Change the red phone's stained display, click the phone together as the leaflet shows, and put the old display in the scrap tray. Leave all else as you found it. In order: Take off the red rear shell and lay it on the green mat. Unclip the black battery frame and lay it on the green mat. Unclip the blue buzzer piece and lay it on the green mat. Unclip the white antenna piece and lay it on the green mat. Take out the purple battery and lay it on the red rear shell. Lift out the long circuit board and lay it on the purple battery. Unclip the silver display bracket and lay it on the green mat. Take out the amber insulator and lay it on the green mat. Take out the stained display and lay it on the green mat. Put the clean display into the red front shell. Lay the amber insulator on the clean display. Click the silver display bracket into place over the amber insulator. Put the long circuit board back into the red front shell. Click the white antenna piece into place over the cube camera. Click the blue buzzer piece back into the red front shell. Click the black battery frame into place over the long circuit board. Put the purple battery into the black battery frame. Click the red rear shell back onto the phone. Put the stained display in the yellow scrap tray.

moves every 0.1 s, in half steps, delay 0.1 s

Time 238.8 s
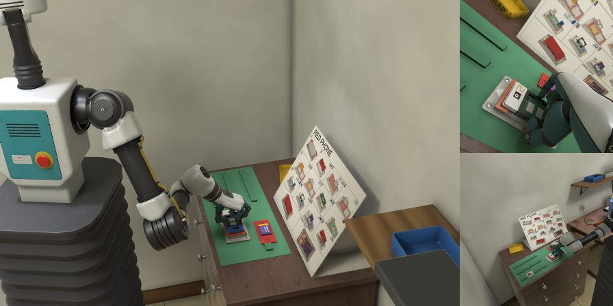C530 R495793638501600500598499522026t516519607i516575607m507545563r490543556l478542551e455732554

hold
Rt500498501
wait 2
Rt500498501
R498498502
R500490500t500497501
R506482499t501501499i501495498m500499511r500497510l501497509
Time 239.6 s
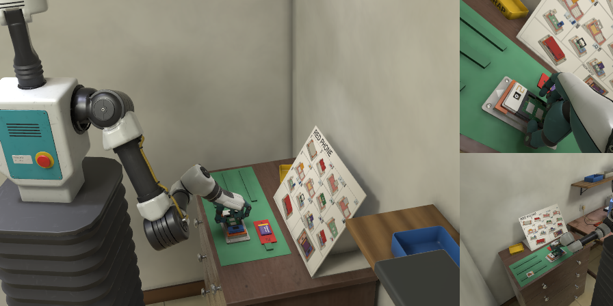C530 R495793638501600500598499522031t515516608i515580609m507545563r490543556l478542551e455732554

R529482494t501504498
R556488487500502500500
R579496480500504500500t500505498i500496498m500500502r500500502l500501502
R588498477500504500500t500501499i500499500m500500501r500500501
R580506478500504500500
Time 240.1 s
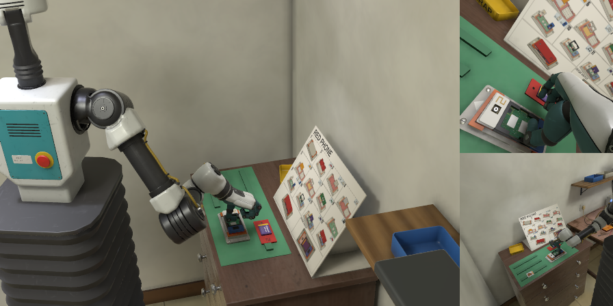C530 R504790635501600500598499521026t516519607i516575607m507544574r490540566l479539559e469723552

R563516482500504500500
R536520491i500501500
R512520498
R500512502
hold
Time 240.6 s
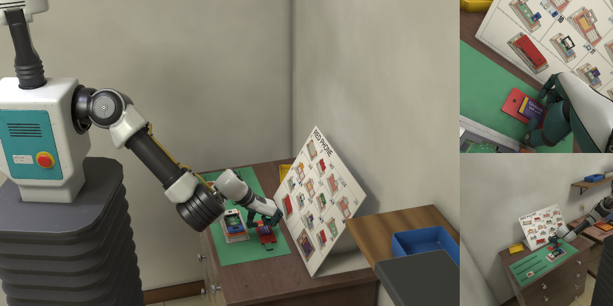C530 R520794631500600500598500518025t516519606i516574607m507544574r490540566l478540559e477716553

hold
hold
R498504502
R498510502
R498508502
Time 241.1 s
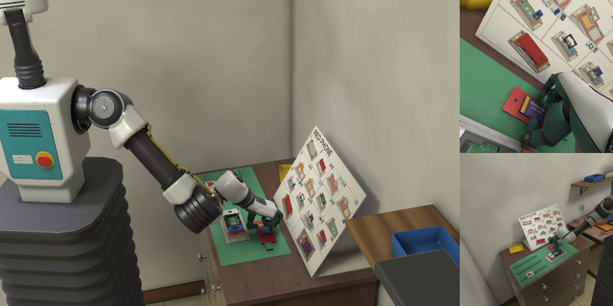C530 R520796631500600500598500518025t516519606i516575607m507544574r490540566l478540559e476717553

R500504502
hold
hold
hold
Rt501509500i500495500
hold
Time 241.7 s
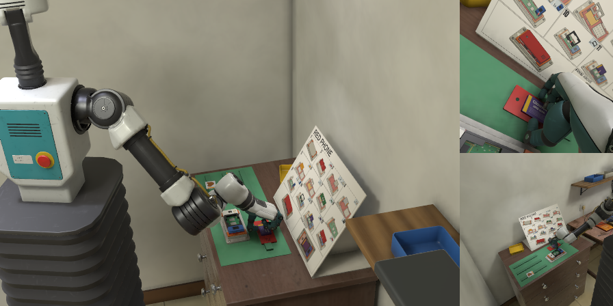C530 R520798631500600500598500518025t516519606i516574607m507544574r490540566l478540559e475719554

Rt501503500i501495500
Ri500495500
Rt499497499i500498499r500500499
Rt499501499i500498499m500500497r500500497l501500498
Rt500505498i501497498
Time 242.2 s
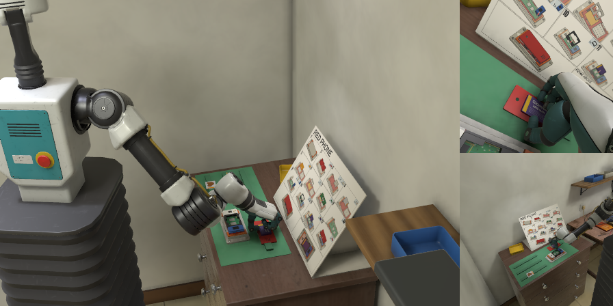C530 R520798631500600500598500518018t517523606i517568607m507544574r490540566l478540559e475719554

Rt501506499i501494498m500500497r500500497l501500497
Rm500500497r500500497
Ri501493498m500500497r500500497l500500498
Rm500500497r500500497l500500498
Rm500500497r500500497l500500498
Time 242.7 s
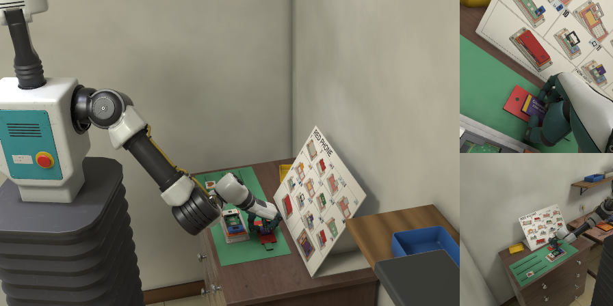C530 R520798631500600500598500518017t517524606i517569607m507544569r490540561l479540556e475719554

hold
R498492502m500500497r500501497l500501498
R496482501
R487468506m500500497l500501498
R470454510
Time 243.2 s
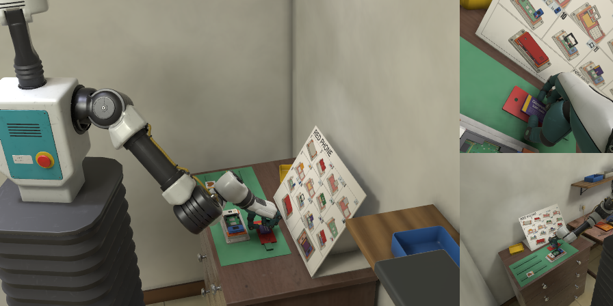C530 R520796631500600500598500518017t517524607i517569608m507544565r490541557l479541553e476718553

R447456517m500501498r499501499l500501499
R422476524498498500500
R412492527498496500500
R414498527t499506498r500502499
R433502521
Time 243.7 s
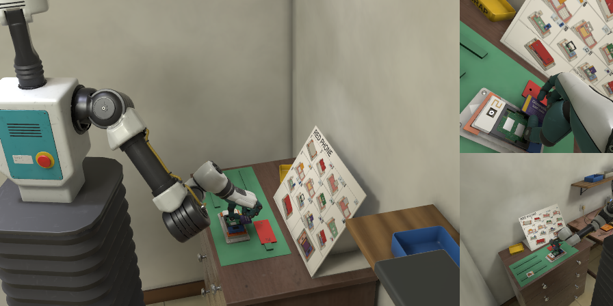C530 R503789635501600500598499520018t517524607i517569608m507545563r490542556l478542551e468723552

R460508513
R481508508500498500500
R493504505
hold
hold
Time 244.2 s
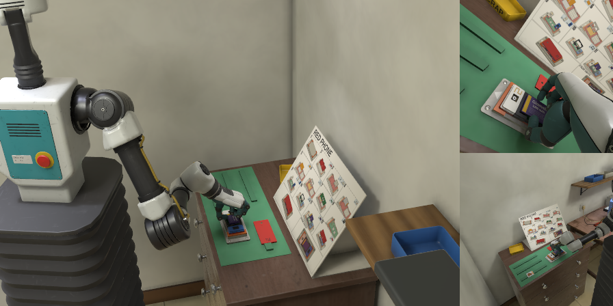C530 R495791638501600500598499521018t517524607i517569608m507545563r490543556l478542551e456731554

hold
R498500500500502500500
R498502500
R498504500500502500500
R498504502
R498504502
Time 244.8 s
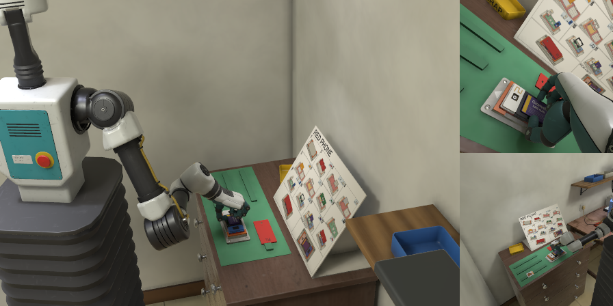C530 R495792638501600500598499519018t517524607i517569608m507545563r490543556l478542551e455732554

hold
hold
hold
hold
hold
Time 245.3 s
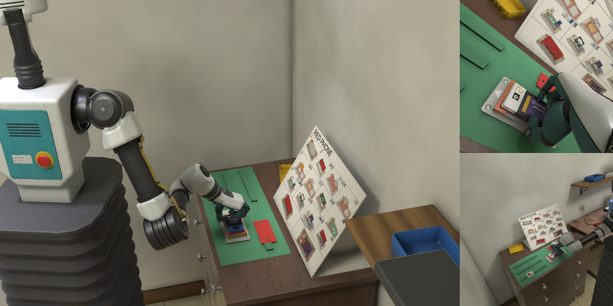C530 R495792638501600500598499519018t517524607i517569608m507545563r490543556l478542551e455732554

R500496500
R500494500
R500496500
hold
R500500500
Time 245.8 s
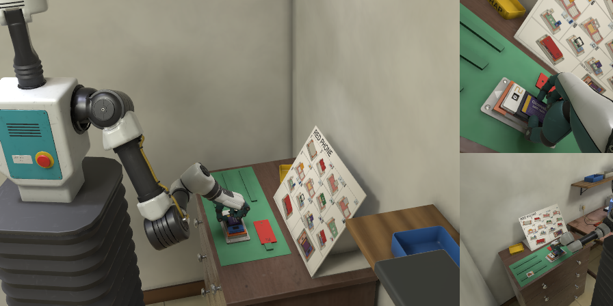C530 R495792638501600500598499519018t517524607i517568608m507545563r490543556l478542551e455732554

hold
hold
R500500500t500505498i500495499
Rt500502499i500498499
Rt500499500i500501500
Rt499497500i500503500
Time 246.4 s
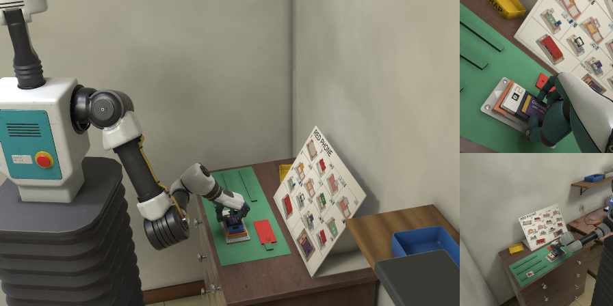C530 R495792638501600500598499519018t517524607i517568608m507545563r490543556l478542551e455732554

hold
hold
hold
hold
R500490502t499491503i499510502m500499504r500498504l501498502
R508482499t499490503i498509502m500499506l500499503
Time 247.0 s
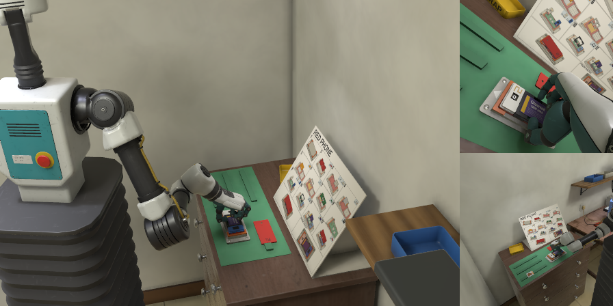C530 R496792637501600500598499519022t516521607i517571608m507545563r490543556l478542551e455731554

R533484492t499494501m500500506r500498507l501498506
R559492482m500500506
R580498474t500501499m500500506l500500503
R588500473r500500502l500500502
R580512476r500500502l500500502
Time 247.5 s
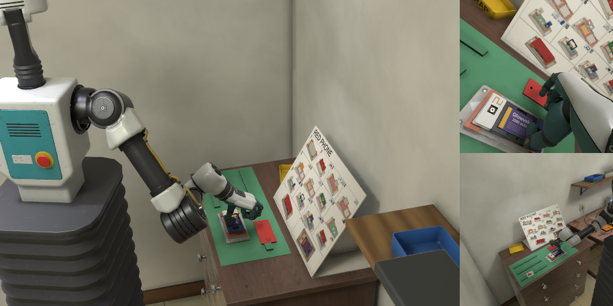C530 R507790633501600500598499519034t515513609i515580610m507544572r490541563l479539557e470721551

R559524482r500500502
R532528488
R508524497
R498514502
hold
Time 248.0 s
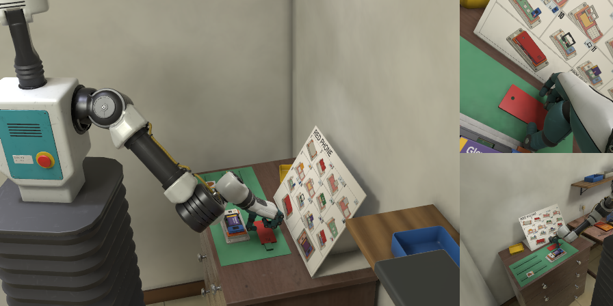C530 R521796629500600500598500519034t515513609i515580610m507544574r490541565l478539559e477716552

hold
hold
R498504502
R497510504
R496508501
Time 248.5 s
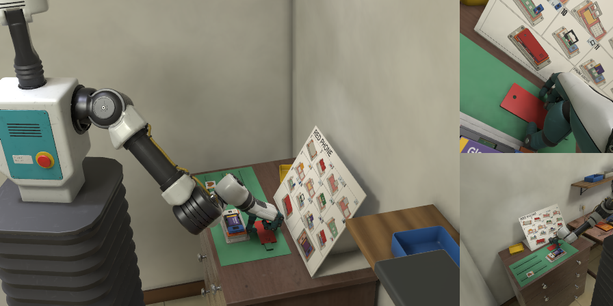C530 R521798629501600500598499519033t515514609i515580610m507544574r490541565l478539559e475717552

R496506501
hold
hold
hold
Rt501504498i501495498
hold
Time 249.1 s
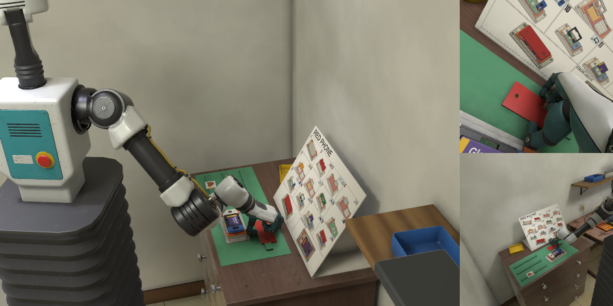C530 R520799629500600500598500519032t515515608i515580610m507544574r490541565l478539559e474719553

hold
Rt500499500i500501500
Rt500501500i500498500m500500499r500500499l500500499
Rt500502500m500500497r500500497l500500497
Rt501505499i501495499
Rm500500497r500500497
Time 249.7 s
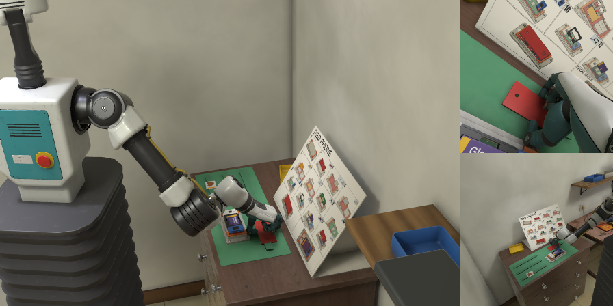C530 R520799629501600500598499519028t516517607i516577608m507544573r490541564l478539558e474719553

Rm500500497r500501497l501501498
Ri501494498m500500497l501501498
Rt500506498i501493498m500500497r500501497l501501498
R498492502t500507498m500500497l500500498
R498480502
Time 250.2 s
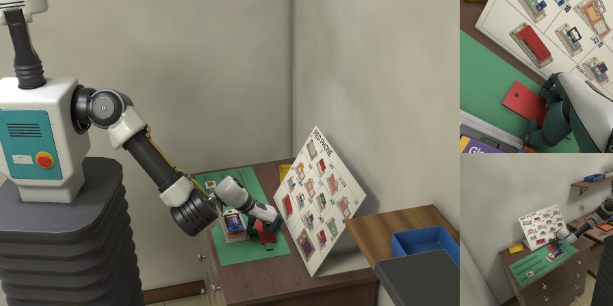C530 R520799629501600500598499519028t517518607i516577608m507544567r490542559l479541554e474719553

R491460505i501492498m500500497r500501498l500501498
R477440509
R451444518
R422468528m500501498r499501498l500501499
R407490532
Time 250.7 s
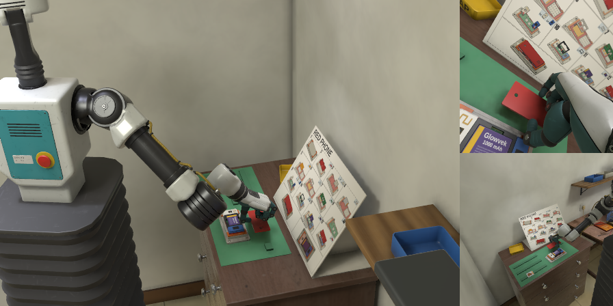C530 R513789631501600500598499520028t517518607i516577608m507544564r490543557l479542552e479713550

R409498532500498500500
R428504527
R457512517
R483514508
R496508503
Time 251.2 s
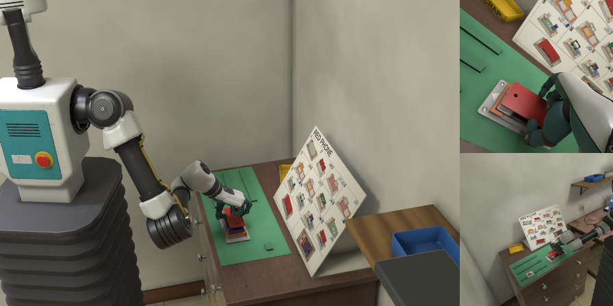C530 R496790637501600500598499520028t517518607i516577608m507545563r489543556l478542551e457730553

hold
hold
hold
R496498501500498500500
R494502501
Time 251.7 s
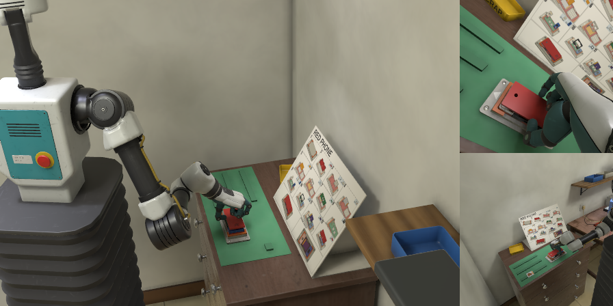C530 R496791638501600500598499520028t517518607i516577608m507545563r489543556l478542551e456731553

R496504501
R498506502
R498504502
R498504502
hold
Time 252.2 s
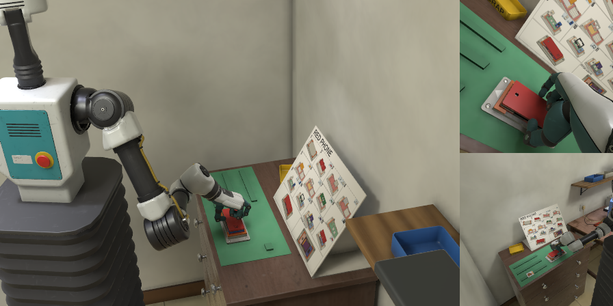C530 R495792637501600501598499521028t517518607i516577608m507545563r489543556l478542551e455731553

Rt500505499i501493498
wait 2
R498504500t499504499i500495498m500499503r500499502l501499502
R496510499498498500500m500499505r500498504l501498503
R496514497m500499506r500498505l501498504
R497518496
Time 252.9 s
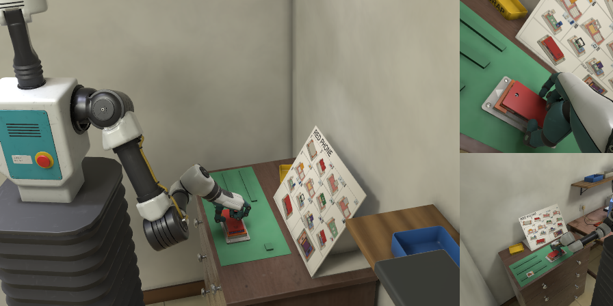C530 R495792637501600501598499522028t516518606i516577607m507544565r490542558l479541553e455731553

Ri501494500m500500503r500500502l500499502
hold
hold
hold
R496516497r500500501
R497518496
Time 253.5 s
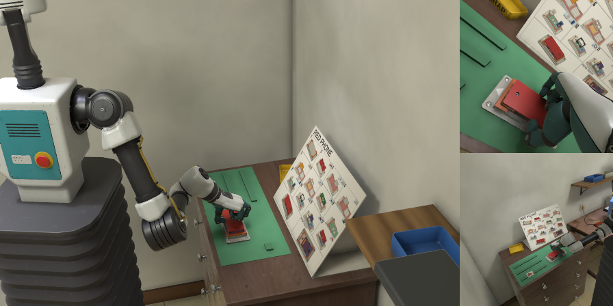C530 R495793637502600501597498522028t516518606i516578605m507544570r490541562l478539556e454732553

R497518496t500504499
hold
R497518496
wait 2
R498512498m500500501l501500501
R498506500
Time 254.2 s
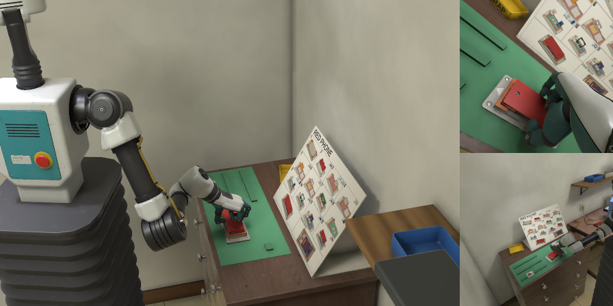C530 R495793637502600501597498522028t516519606i516578605m507544570r490541562l478539556e454732553

R500500500
R500496502i500495501
R500496502t500501499i500499500
Rt500499499i500501501
Rt500498500i500503504
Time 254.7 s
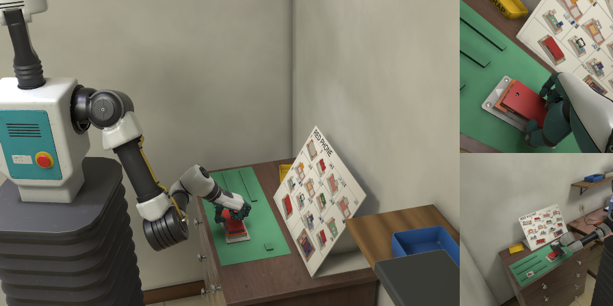C530 R495793637501600500598499522028t516518607i516577606m507544571r490541563l479539557e455732553

hold
hold
R498496502i500499498
R498486502
R496478497t500502500i500495498m500500503r500499503l500500503
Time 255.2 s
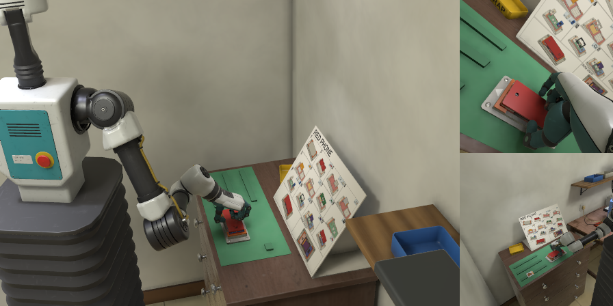C530 R495792637501600500598499522031t516516607i516579609m507544571r490541563l479539557e455731553

R489482476500502500500t500506499i500495500m500500502l500500502
R480492451t500502500i500497500m500500503l500500502
R481498447500502500500t500507499i501494498m499500500r500500499l500500499
R483502459t500499500i500500499m500500501r500500501l500500501
R489510478t500498500
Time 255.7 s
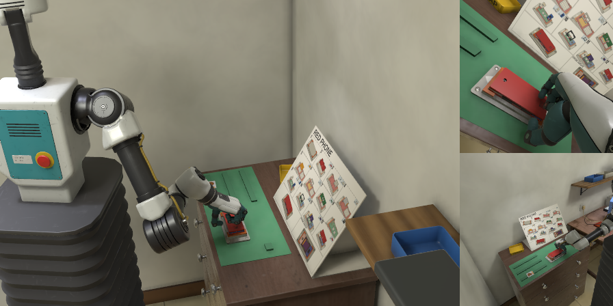C530 R492790628501600500598499521022t516521606i517573607m506544574r490540565l478539559e456726545

R495516493l501500501
R498518502
R498516502i500501501
hold
R496510501i499502504
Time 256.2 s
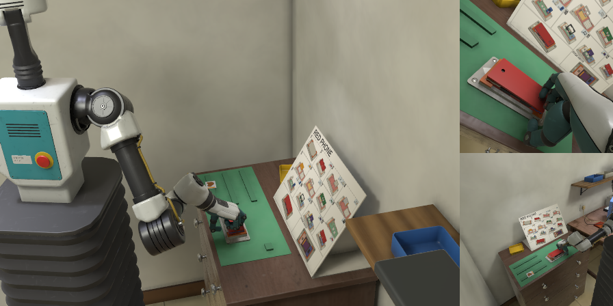C530 R491793626502600500598498521026t516518607i517574605m507544574r490540566l479539560e454726543

hold
Ri499503505
Ri499503505
hold
Ri499504506
R498506502
R498498502
R498494502i499505505
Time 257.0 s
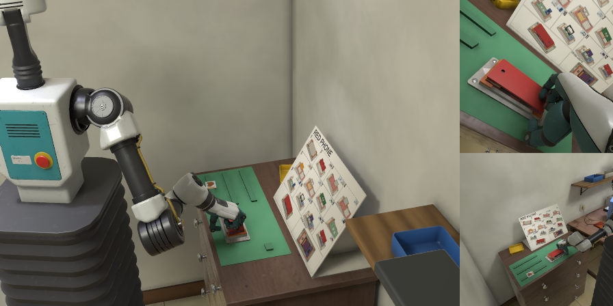C530 R491792626502600501598497521026t516518607i516574607m507544574r490540566l479539560e454726543

R498492502
R497490508i499505502
R496488516
R493492535i500502499
R489498551i501498497
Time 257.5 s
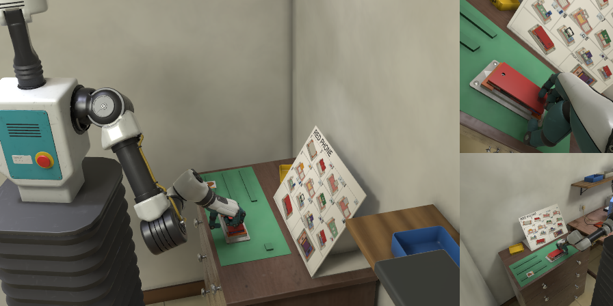C530 R491790627501600500598499521028t516518607i515579611m507544574r490540566l479539560e455726544

R490504543i501497497
R492508527i501497498
R495514509i500498499
R498516500
R497518496
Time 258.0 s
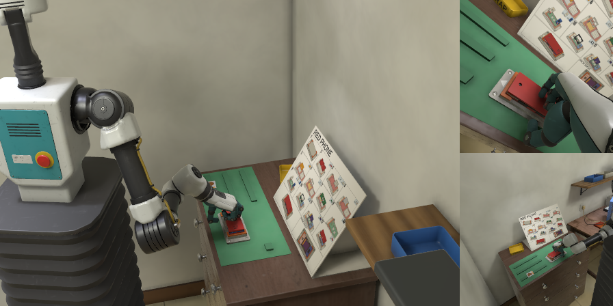C530 R489792636501600500598499521027t516518607i516576607m507544574r490540566l479539560e449733552

R497522496
hold
Ri499501504
R494516497497502504500i499501505
Ri499501506
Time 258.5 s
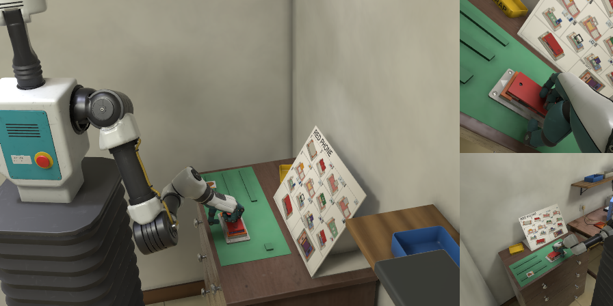C530 R490793636503600501598497521026t516518607i517575604m507544574r490540566l479539560e448733552

hold
Ri499501506
Ri499502506
R495510495i499502506
R495502495
R495496495i499502505
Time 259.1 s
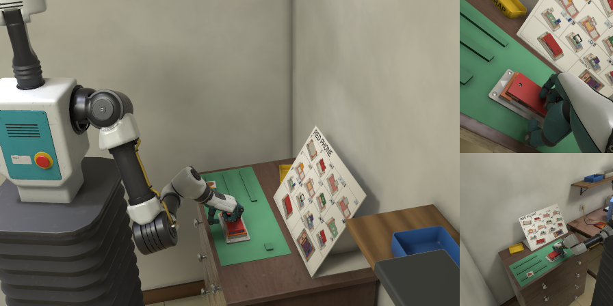C530 R489792636503600502598497520026t516518607i516575607m507544574r490540566l479539560e448733552

R496490497i499502504
R496484499i499502502
R495480507
R485482534i500499497
R474490561i501498496
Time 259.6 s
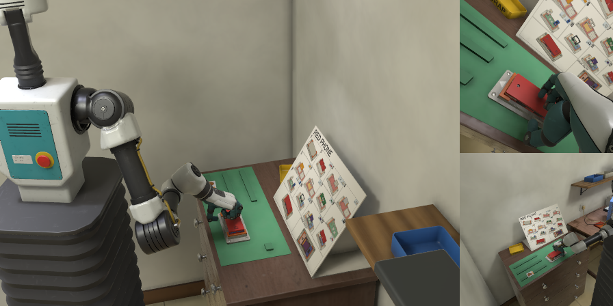C530 R489789636501600500598499520028t516518607i515577612m507544574r490540566l479539560e449733552

R468494574
R470496573
R479500554
R488504531
R495504509
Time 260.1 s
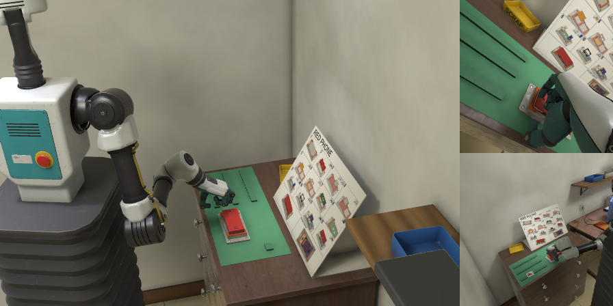C530 R482788652501600500598499520027t516518607i516575608m507544574r490540566l479539560e437742569

R498500502
hold
hold
hold
R498498502 B505502500
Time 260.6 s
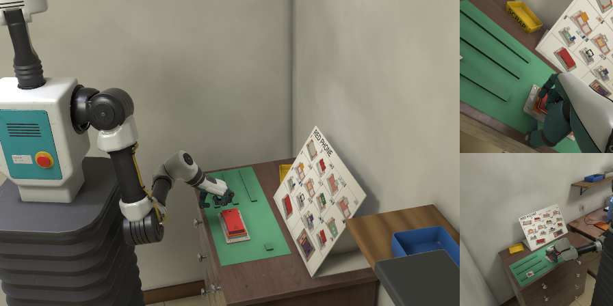C530 R482789653501600500598499520027t516518607i516575608m507544574r490540566l479539560e436742570

B515504500
B525507500
B534510500
B541512500
B545513500
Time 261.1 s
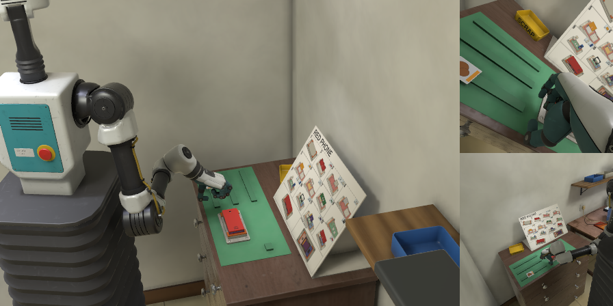C530 R480789663501600500598499520027t516518607i516575608m507544574r490540566l479539560e434742581

B546513501
B545513501
B542512500
B537511500
B529509500
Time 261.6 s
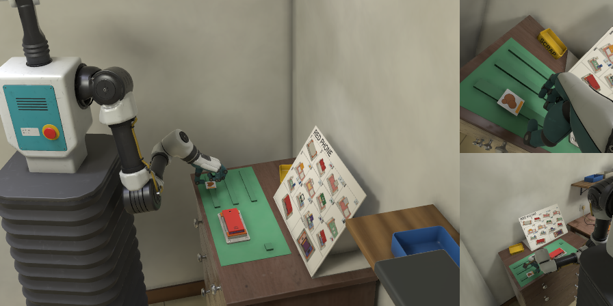C530 R476789691501600500598499520027t516518607i516575608m507544574r490540566l479539560e431742605

B519506500
B509502500
hold
hold
hold
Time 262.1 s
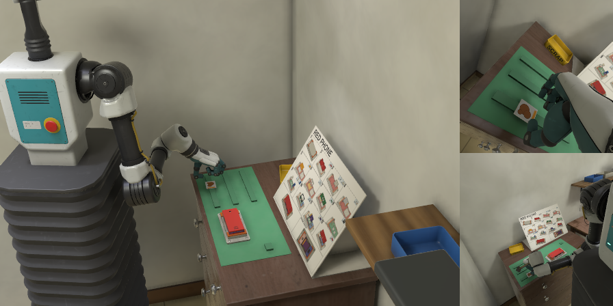C530 R475789698501600500598499520027t516518607i516575608m507544574r490540566l479539560e430742614

hold
hold
hold
hold
hold
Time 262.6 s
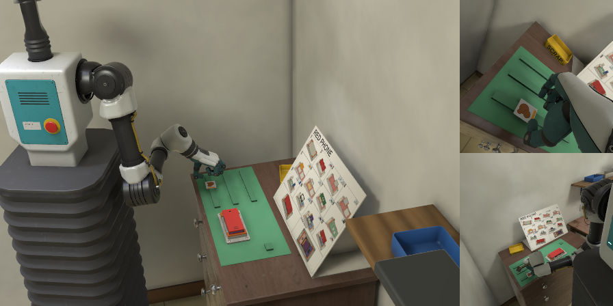C530 R475789698501600500598499520027t516518607i516575608m507544574r490540566l479539560e429742615

R498512498500504500500
R498526498500506500500
R498530500500508500500
R498528500500508500500
R498518498
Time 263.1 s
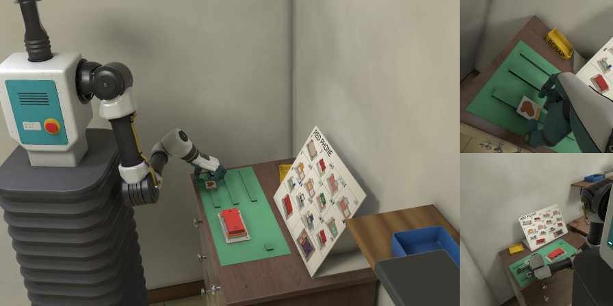C530 R475794698501600500599499516027t516518607i516575608m507544574r490540566l479539560e428742616

hold
R498498500
hold
R498498502
R500504502
R499508504
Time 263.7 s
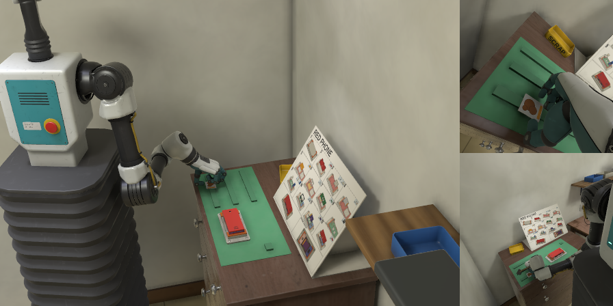C530 R475796697501600500599499515027t516518607i516575608m507544574r490540566l479539560e428742616

R500508502
R500506502
hold
hold
Rt501506500i501494500
